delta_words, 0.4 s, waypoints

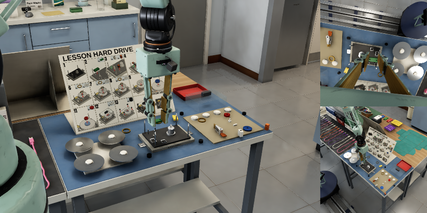R -4 560 1058, 1 100 -2, -88 0 -47, 35. Base. Camera 665, 0 44 90, 100 0 0

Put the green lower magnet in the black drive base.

R left 18 down 23 away 35 tipaway 1 cw 1 close 12 B500500500
